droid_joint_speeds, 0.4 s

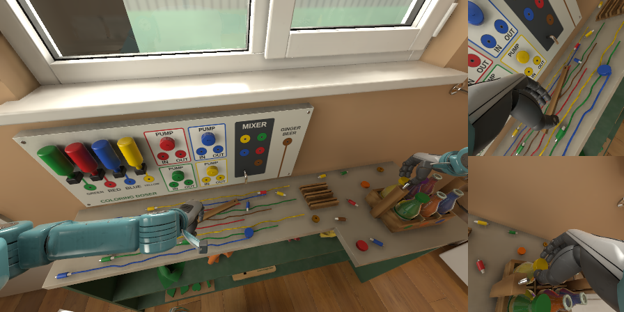R joints 91 61 -108 64 82 -35 25, 587 -514 171, 0 0 -100, 98 -22 0, 28, tips 15 25 124, 22 67 125, 4 69 125. L joints 38 48 -73 133 9 -86 78, 360 163 102, 0 0 -100, -100 0 0, 35, tips 15 -22 124, 21 -72 126, 4 -72 126. Torso joints 379. Base. Camera 127 12 640, 72 10 -69, 14 -99 0

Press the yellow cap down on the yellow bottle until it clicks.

[0.06, 0.03, 0.02, 0.05, -0.02, -0.07, 0.01, 0.73, 0.000, -0.002, 0.001, 0.000, 0.000, 0.000, 0.000, 0.001, 0.003, -0.02, 0.08, 0.02, 0.02, 0.02, 0.06, 0.00, 0.63, 0.000, 0.000, 0.000, 0.000, 0.000, 0.000, 0.000, 0.000, 0.000, 0.000, 0.000, 0.000, 0.000]
